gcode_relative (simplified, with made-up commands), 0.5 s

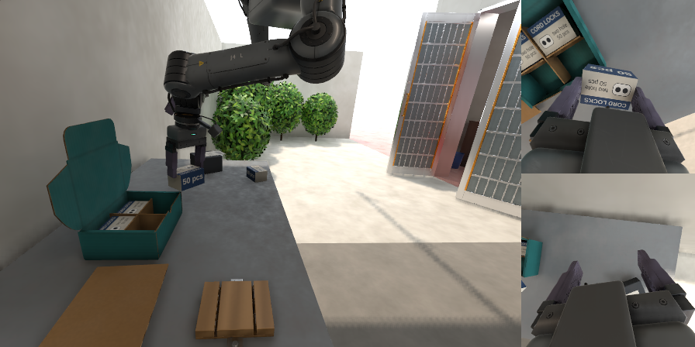R 374 -227 275, 53 3 -85, 5 -100 0, 94. L 336 150 145, 8 -12 -99, -81 -58 1, 83. Base. Camera 360 835 362, -32 -89 -32, -94 33 5

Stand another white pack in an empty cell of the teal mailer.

T2 G91 G1 X72.1 Y93.3 Z21.5 A-0.1 B0.1 C23.7 S80.9
